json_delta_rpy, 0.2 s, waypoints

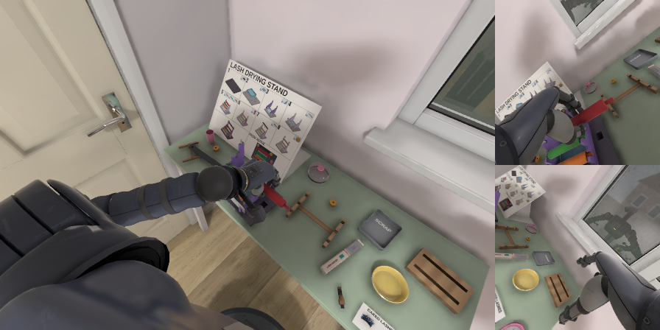R 378 -329 228, 32 12 -94, 88 32 34, 96, tips 15 -12 123, 24 105 125, 7 107 126, -10 40 65, -21 39 60. L 434 184 160, 25 -6 -97, -94 24 -25, 19, tips 15 -29 124, 23 -63 125, 6 -63 125, -10 -43 55, -22 -42 51. Base. Head 33 51. Camera 113 41 703, 52 34 -78, 54 -84 0

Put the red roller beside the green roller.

{"right": {"position": {"x": 0.1, "y": 0.0, "z": 0.0}, "index": {"index_x": 0.0, "index_y": 0.9, "index_z": -0.3}, "middle": {"middle_x": 0.0, "middle_y": 0.2, "middle_z": 0.0}, "ring": {"ring_x": 0.0, "ring_y": 0.1, "ring_z": -0.1}, "little": {"little_x": 0.6, "little_y": -0.1, "little_z": -0.5}}, "left": {"position": {"x": 8.0, "y": 43.8, "z": 11.4}, "rotation": {"roll": 0.6, "pitch": 1.9, "yaw": -0.4}, "grip": 0.05, "thumb": {"thumb_x": 1.2, "thumb_y": -12.4, "thumb_z": -3.9}, "index": {"index_x": -1.0, "index_y": 6.9, "index_z": -2.1}, "middle": {"middle_x": -0.4, "middle_y": 4.9, "middle_z": -2.0}, "ring": {"ring_x": -0.2, "ring_y": -0.3, "ring_z": -0.2}, "little": {"little_x": 0.7, "little_y": 0.9, "little_z": 0.6}}, "head": {"pan": -0.2, "tilt": 0.0}}
